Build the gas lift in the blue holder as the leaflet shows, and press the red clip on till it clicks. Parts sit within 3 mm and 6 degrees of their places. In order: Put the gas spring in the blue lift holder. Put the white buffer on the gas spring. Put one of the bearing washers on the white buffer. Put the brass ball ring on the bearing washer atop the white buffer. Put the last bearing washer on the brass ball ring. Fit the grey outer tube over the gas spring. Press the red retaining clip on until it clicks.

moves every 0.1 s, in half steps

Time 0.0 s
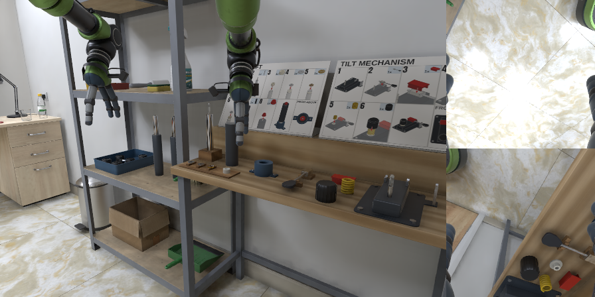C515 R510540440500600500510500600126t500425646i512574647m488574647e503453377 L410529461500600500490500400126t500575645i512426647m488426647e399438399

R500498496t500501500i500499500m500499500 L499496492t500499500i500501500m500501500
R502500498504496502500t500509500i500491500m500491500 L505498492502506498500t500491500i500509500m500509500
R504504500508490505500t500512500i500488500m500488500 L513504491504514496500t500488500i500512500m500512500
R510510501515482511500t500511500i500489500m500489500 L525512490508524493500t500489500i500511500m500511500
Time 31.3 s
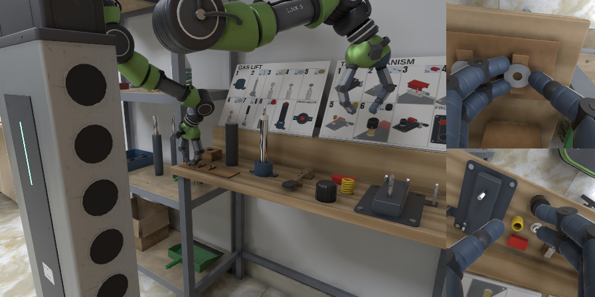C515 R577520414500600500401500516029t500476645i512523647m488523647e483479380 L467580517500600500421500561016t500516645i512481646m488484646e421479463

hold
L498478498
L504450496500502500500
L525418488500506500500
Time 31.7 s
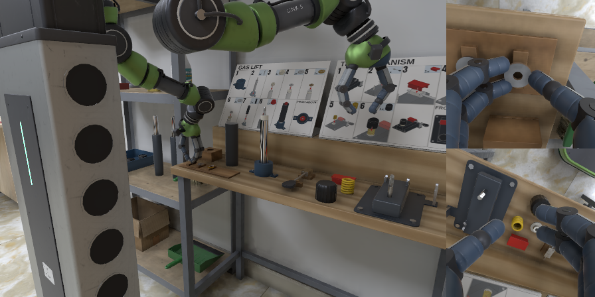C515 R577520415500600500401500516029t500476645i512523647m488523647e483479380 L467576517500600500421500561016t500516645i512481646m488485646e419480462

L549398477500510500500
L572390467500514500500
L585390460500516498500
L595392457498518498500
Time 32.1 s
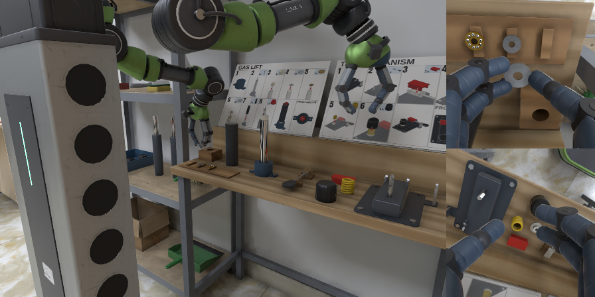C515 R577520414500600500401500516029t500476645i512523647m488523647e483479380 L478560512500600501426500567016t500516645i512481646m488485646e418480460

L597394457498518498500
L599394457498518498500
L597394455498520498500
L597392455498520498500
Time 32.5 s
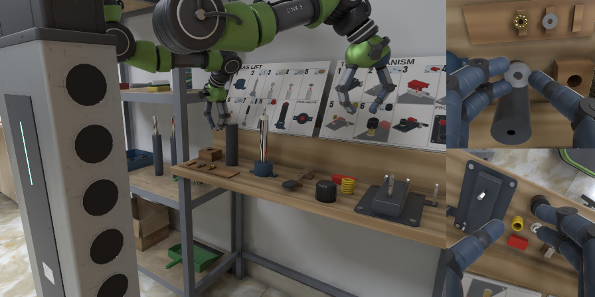C515 R577520415500600500401500516029t500476645i512523647m488523647e483479380 L494543506501600500433501574016t500516645i512481646m488485646e424479461

L597394453496520500500
L601400453498520500500
L607406455498522498500
L613416452498522498500
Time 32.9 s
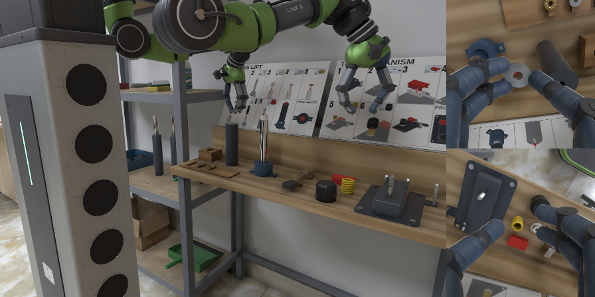C515 R577520414500600500401500516029t500476645i512523647m488523647e483479380 L510528499501600499442502582015t500516645i512481646m488485646e434477463

L617428452498522498500
L613450452498520498500
L601472457498518498500
L574496469498514498500
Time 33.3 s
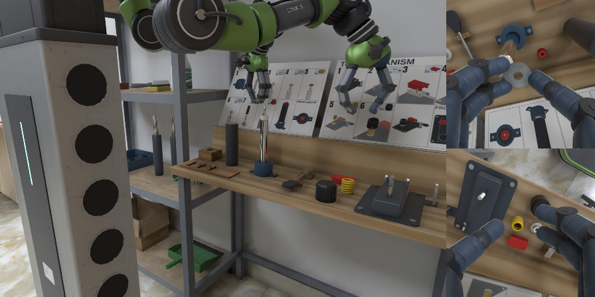C515 R577520414500600500401500516029t500476645i512523647m488523647e483479380 L528520492502600498451503587015t500516645i512481646m488485646e449472463

L545510481
L521514491
L508508495500502498500
L500504498
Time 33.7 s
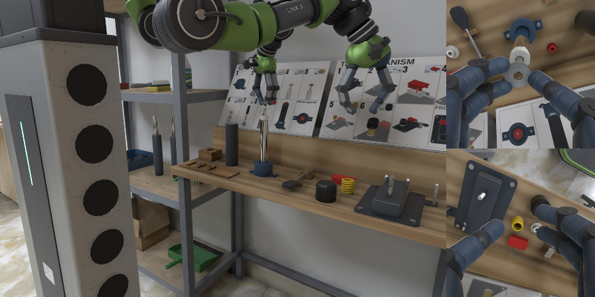C515 R577520414500600500401500516029t500476645i512523647m488523647e483479380 L532522490502600497454503589015t500516645i512481646m488485646e454469463

hold
hold
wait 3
L496498502
hold
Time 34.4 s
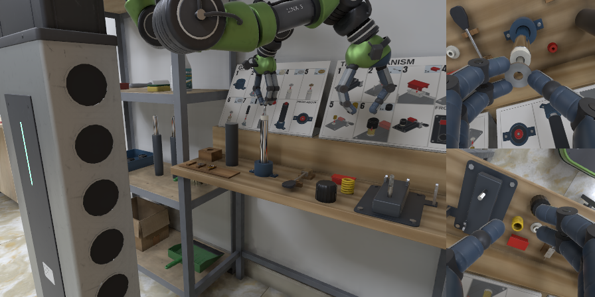C515 R577520414500600500401500516029t500476645i512523647m488523647e483479380 L532522490502600497454503589015t500515645i512482646m488486646e454469463

hold
Lt500492497i500510497m500505499
hold
hold
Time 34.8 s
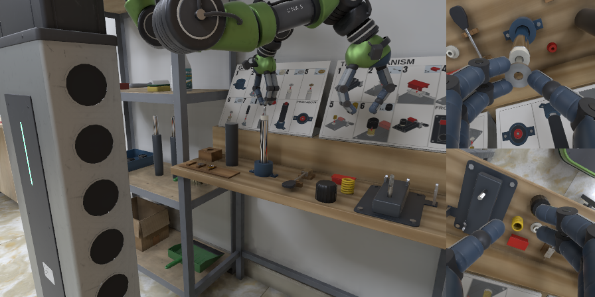C515 R577520414500600500401500516029t500476645i512523647m488523647e483479380 L532522490502600497454503589014t500515645i512482646m488486646e454470463

L498500500
L500504500
L500508500
L502512500
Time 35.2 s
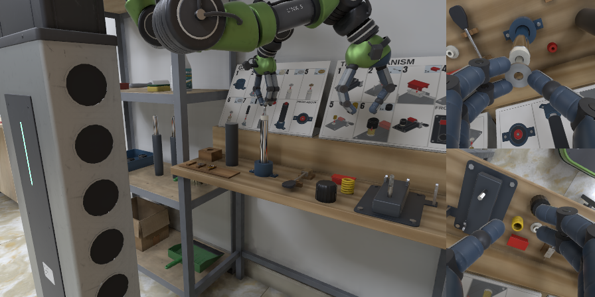C515 R577520414500600500401500516029t500476645i512523647m488523647e483479380 L533523490502600497454503589014t500515645i512482646m488486646e454469463

L500514500
L500514500500500500500
L498514500
L498514500
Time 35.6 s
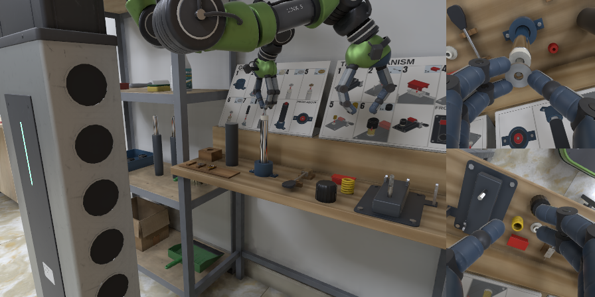C515 R577520414500600500401500516029t500476645i512523647m488523647e483479380 L533525490502600497454503589014t500515645i512482646m488486646e455469463

L498514500
L498514500
L496514500
L496514500
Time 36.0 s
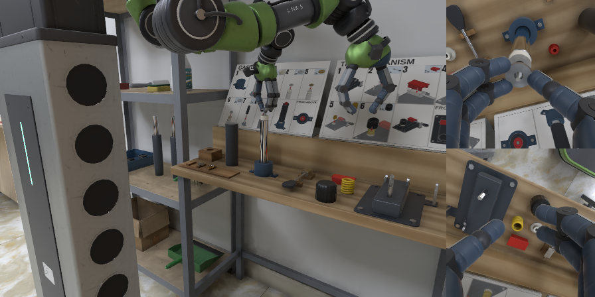C515 R577520414500600500401500516029t500476645i512523647m488523647e483479380 L533528490502600497454503589014t500515644i512482646m488486646e455469463

L496514500
L498514500
L498514500
L498514500
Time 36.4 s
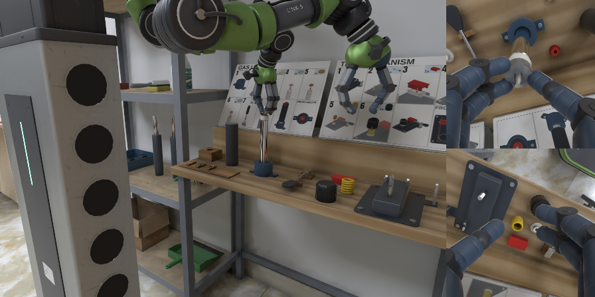C515 R577520414500600500401500516029t500476645i512523647m488523647e483479380 L533530490502600497454503589014t500515644i512482646m488486646e455469463

L496514500
L496514500
L496510500
hold
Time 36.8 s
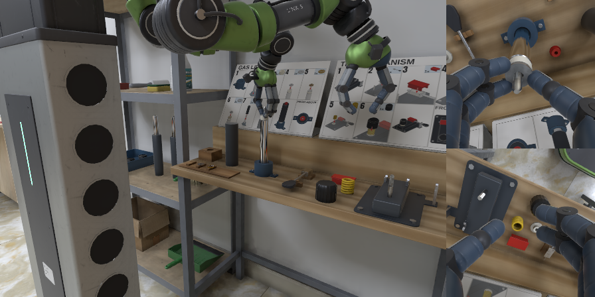C515 R577520414500600500401500516029t500476645i512523647m488523647e483479380 L533532490502600497454503589014t500515644i512482646m488486646e455469463

hold
hold
Lt500496499i500506499m500503499
Lt500499500i500501500m500501500
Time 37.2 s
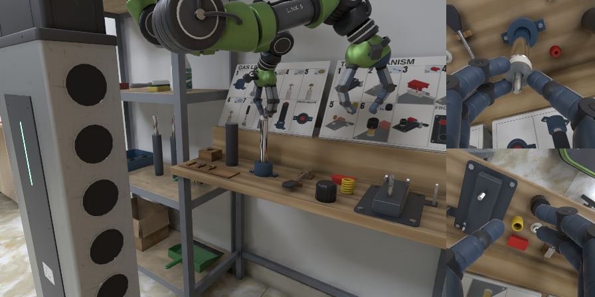C515 R577520414500600500401500516029t500476645i512523647m488523647e483479380 L533532490502600497454503589014t500515644i512482646m488486646e455469463

L496502498t500501500i500499500m500499500
L496498498
L496482498t500501500i500499500m500498500
L496466498t500502500i500498500m500497500
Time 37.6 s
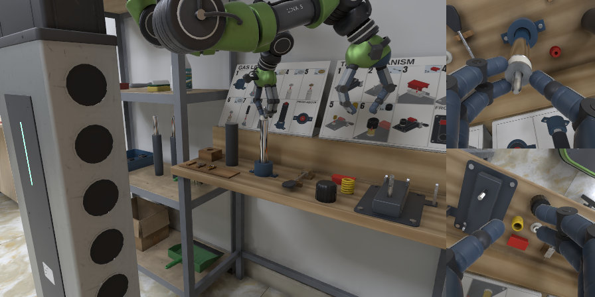C515 R577520414500600500401500516029t500476645i512523647m488523647e483479380 L533532490502600497454503589018t500517645i512480647m488485646e455469463

L485462489500496500500t500504500i500497500m500496500
L470472478500490500500i500497500m500496500
L442498470500482502500t500506500i500496500m500493500
L418524470502476502500t500502500i500501499m500497500
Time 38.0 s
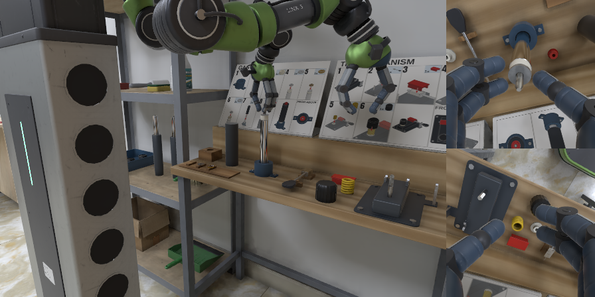C515 R577520414500600500401500516029t500476645i512523647m488523647e483479380 L530528488502600497450503587026t500521645i512476647m488480646e451471462

L401554487502474502500t500502501i500502500
L394574509502472502500
L396588531500474502500
L399594545500474502500
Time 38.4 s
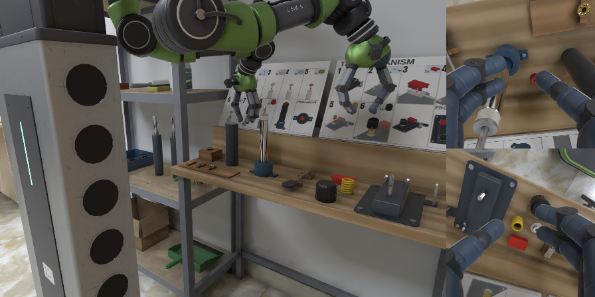C515 R577520414500600500401500516029t500476645i512523647m488523647e483479380 L514537488501600499438502579028t500523646i512478647m488478646e439476461

L401598553500476502500
L404598555502476502500
L403600553502478502500
L403600547502480502500
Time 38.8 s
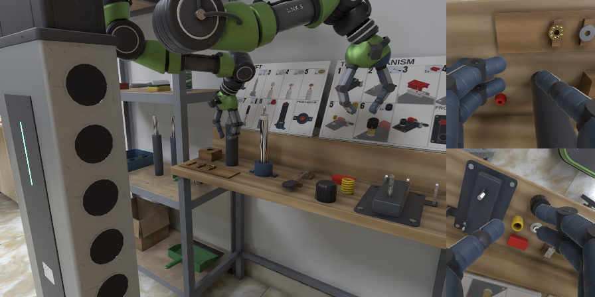C515 R577520415500600500401500516029t500476645i512523647m488523647e483479380 L499553496500600499428501570028t500523646i512478647m488478646e431478462

L412600534502482502500
L427594523502484500500
L451580513502488500500
L472560506
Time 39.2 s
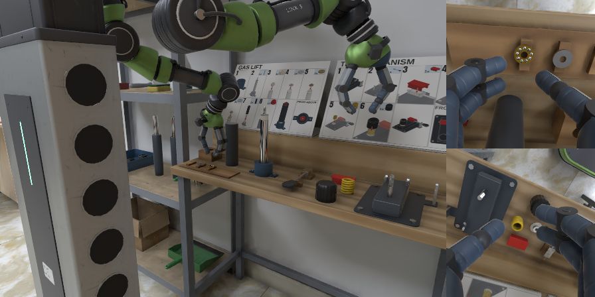C515 R577520414500600500401500516029t500476645i512523647m488523647e483479380 L487569501500600500422500563028t500523646i512478647m488478646e427479462

L488536503
hold
hold
hold
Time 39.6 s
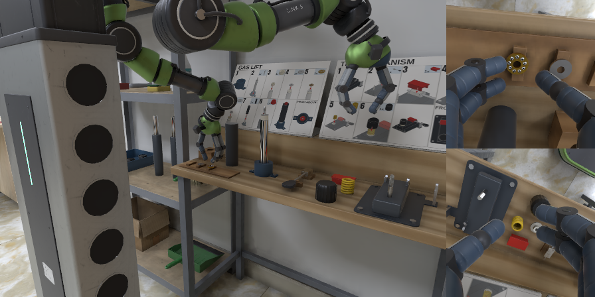C515 R577520415500600500401500516029t500476645i512523647m488523647e483479380 L486573502500600500421500562028t500523646i512478647m488478646e428478463

hold
L498516496500498500500
L500532496
L500540496
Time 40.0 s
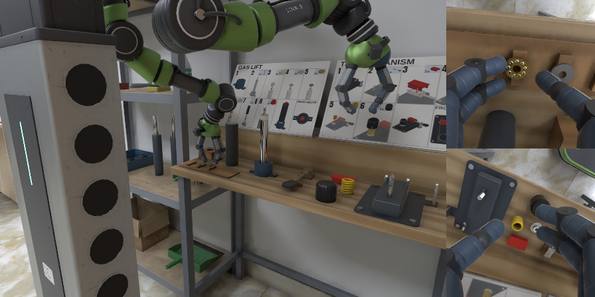C515 R577520414500600500401500516029t500476645i512523647m488523647e483479380 L486576501500600500421500561028t500523646i512478647m488478646e429478463

L500536498t500495500i500504500m500503500
L498526498i500505500m500504500
L498516498t500494500i500505500m500504500
Lt500496500i500505500m500504500
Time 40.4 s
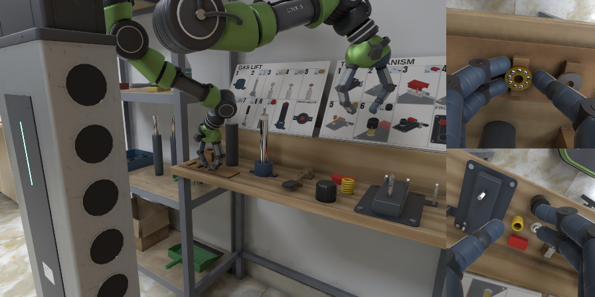C515 R577520415500600500401500516029t500476645i512523647m488523647e483479380 L486580501499600500421500561020t500519646i512482647m488481646e432477464

L498504500t500499500i500501500m500504500
Lt500495498i500503499m500502499
Lt500491496i500506497m500504498
Lt500488495i500508497m500507497
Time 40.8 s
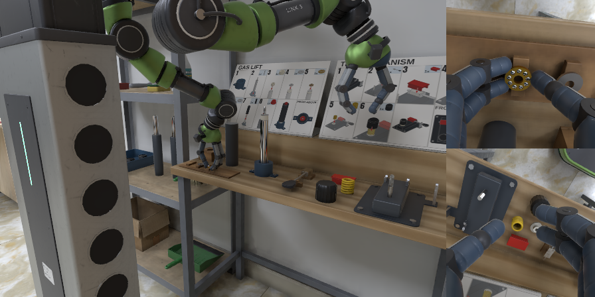C515 R577520414500600500401500516029t500476645i512523647m488523647e483479380 L486580501500600500421500561017t500517645i512483646m488482646e433477464

hold
Lt500491497
hold
L498498498
L498478498
L502452498500502500500
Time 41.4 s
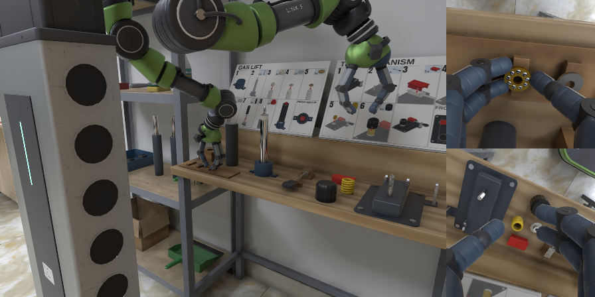C515 R577520414500600500401500516029t500476645i512523647m488523647e483479380 L486580501500600500421500561017t500517644i512483646m488482646e432477464

L518418495500506500500
L535394490500510498500
L553382480500514498500
L564380474498518498500
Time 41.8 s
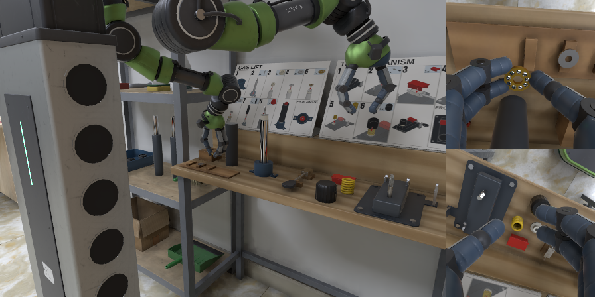C515 R577520414500600500401500516029t500476645i512523647m488523647e483479380 L491566500500600500424500565017t500517644i512483646m488482646e428479462

L570380467498520500500
L572380465498520500500
L572380463498522500500
L572380463498522498500
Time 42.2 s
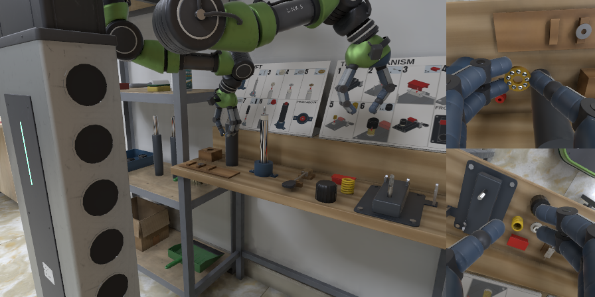C515 R577520415500600500401500516029t500476645i512523647m488523647e483479380 L502547495501600499431501573017t500517644i512483646m488482646e431478461

L574382465498522498500
L580386468498524498500
L591394476498524500500
L599408485498526500500
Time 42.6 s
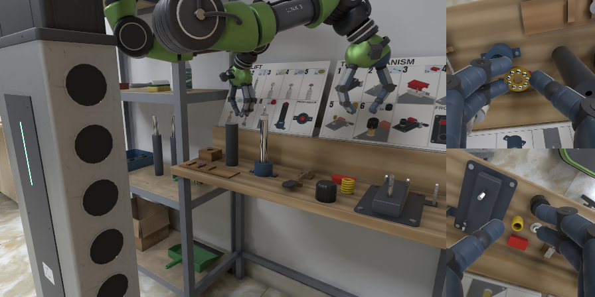C515 R577520414500600500401500516029t500476645i512523647m488523647e483479380 L515529490501600498441502581017t500517644i512483646m488482646e439476461

L600432495498524498500
L592458502498522498500
L569486505498516498500
L542506505500512498500
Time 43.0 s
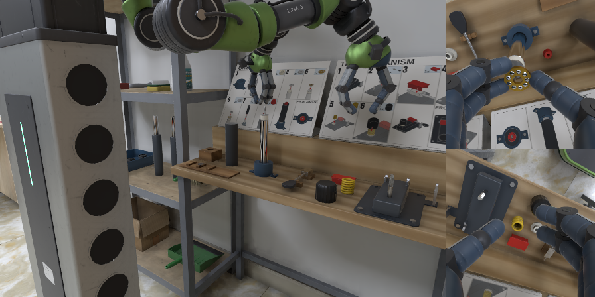C515 R577520414500600500401500516029t500476645i512523647m488523647e483479380 L530521490501600497451503587017t500517644i512483646m488482646e452470462

L518510503
L506508502
hold
hold
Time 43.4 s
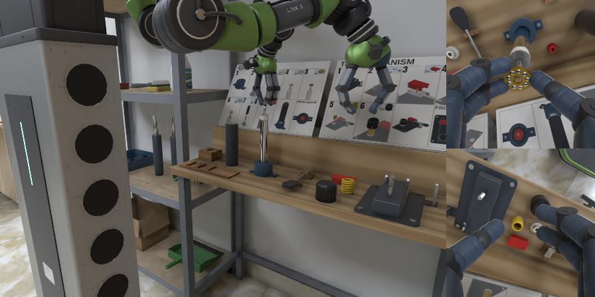C515 R577520414500600500401500516029t500476645i512523647m488523647e483479380 L533522490501600497454503589017t500517644i512483646m488482646e454469463

hold
hold
L496502500
L494508500
L494512498
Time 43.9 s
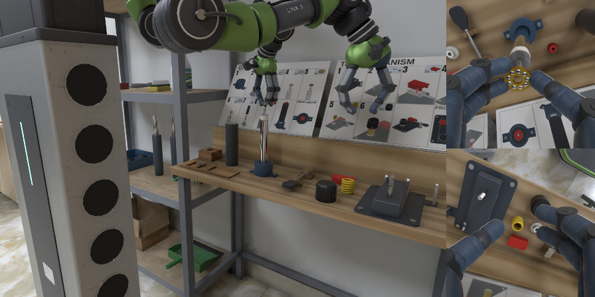C515 R577520414500600500401500516029t500476645i512523647m488523647e483479380 L533523490502600497454503589017t500517644i512483646m488482646e454469463

L494514498
L496514498
L496514500
L498514500
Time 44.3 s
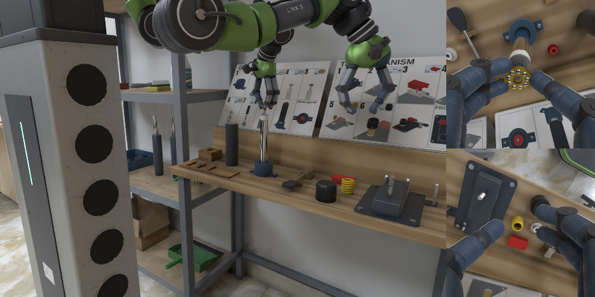C515 R577520414500600500401500516029t500476645i512523647m488523647e483479380 L532526490502600497454503589017t500517644i512483646m488482646e454469463

L498514500
L498514500
L498514500
L496514500
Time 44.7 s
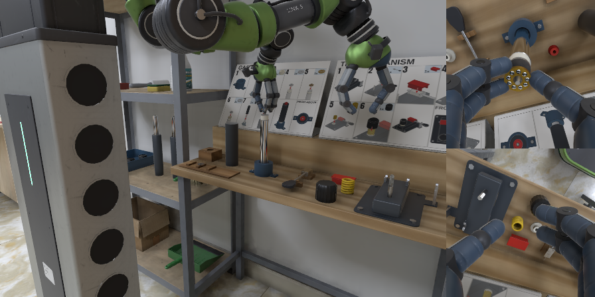C515 R577520414500600500401500516029t500476645i512523647m488523647e483479380 L532528490502600497454503589017t500517644i512483646m488482646e454469463

L496514500
L498514498
L498516498i500508497m500508497
L498516498
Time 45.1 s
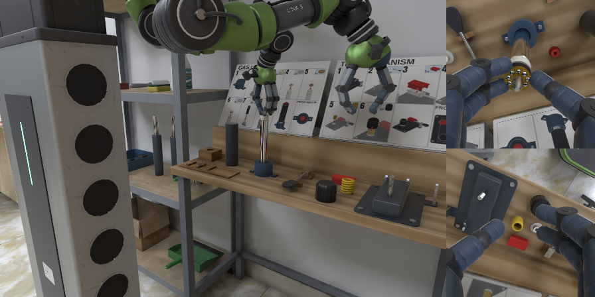C515 R577520414500600500401500516029t500476645i512523647m488523647e483479380 L532531490502600497454503589017t500517645i512483646m488482646e454469463

L496512500
hold
L496504500
hold
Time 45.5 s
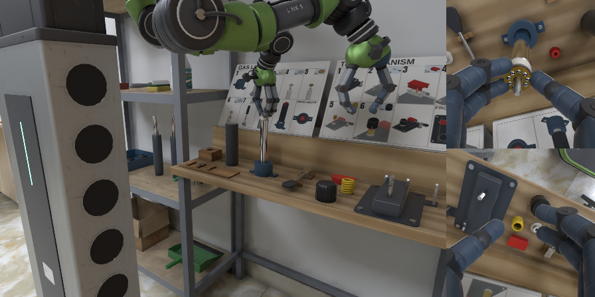C515 R577520414500600500401500516029t500476645i512523647m488523647e483479380 L532532490502600497454503589016t500517645i512484646m488483646e454469463

hold
L498502500t500493498i500506498m500507498
L498500500t500497499i500503499m500503499
Lt500501500i500499500m500499500
L496496500
L496480500t500502500i500498500m500498500
L494464498t500502500i500498500m500498500
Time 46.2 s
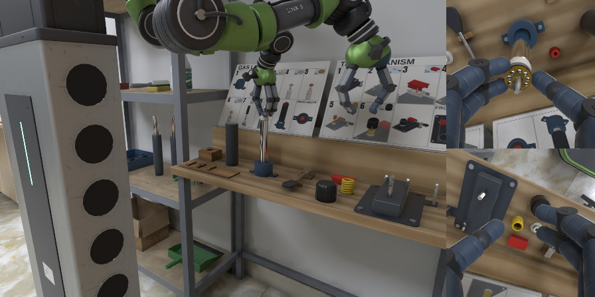C515 R577520414500600500401500516029t500476645i512523647m488523647e483479380 L532530490502600497454503589021t500519645i512482646m488481646e454469463

L485462489500496500500m500498500
L472472478500490500500t500503500i500497500m500496500
L446498470500484502500t500504500i500496500
L420524471500478502500t500502500i500498500m500499500
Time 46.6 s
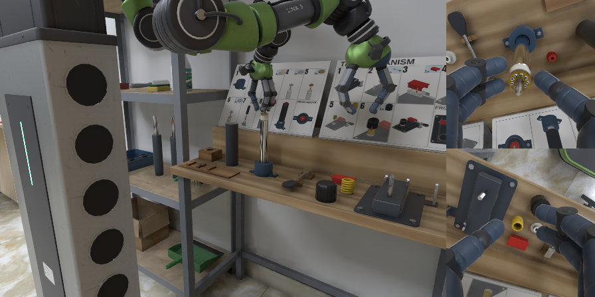C515 R577520414500600500401500516029t500476645i512523647m488523647e483479380 L528527487502600497449503586027t500522645i512478646m488477646e451471462

L399550489500476502500m500501501
L391566512502476502500i500500501m500501501
L390576536502476502500t500500501
L393580551502478502500
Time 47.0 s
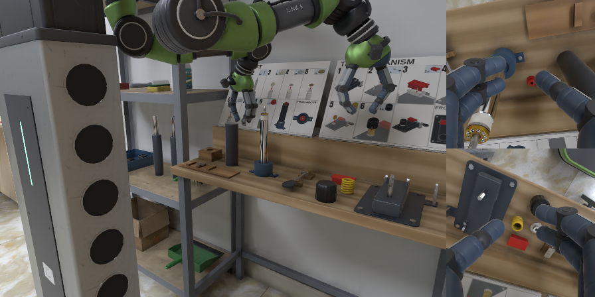C515 R577520414500600500401500516029t500476645i512523647m488523647e483479380 L511537489501600498438502579028t500523645i512478647m488478647e438476460

L396582563500478500500
L398584567500480500500
L398584567502482500500
L398584567502482502500
